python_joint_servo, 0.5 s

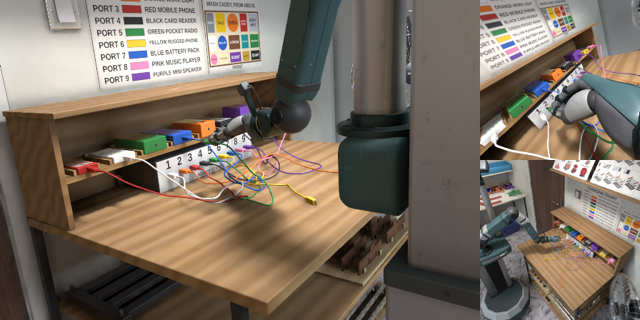R joints -74 51 108 -50 76, 212 657 923, -36 84 -39, 92 39 -2, 0, tips 18 42 122, 23 53 124, 6 58 125. Torso joints 645. Base. Camera -504 10 1117, 75 61 -25, 61 -79 -8
arm.servo_j([-1.289, 0.898, 1.878, -0.877, 1.333])
arm.gripper.move(0.000)
arm.move_thumb(0.018, 0.042, 0.122)
arm.move_index(0.023, 0.053, 0.124)
arm.move_middle(0.006, 0.058, 0.125)
torso.move(0.645)
base.move(0.000, 0.000, 0.000)

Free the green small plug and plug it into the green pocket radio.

arm.servo_j([-1.369, 0.931, 1.593, -0.391, 1.907])
arm.move_thumb(0.017, 0.054, 0.118)
arm.move_index(0.022, 0.049, 0.122)
arm.move_middle(0.005, 0.050, 0.121)
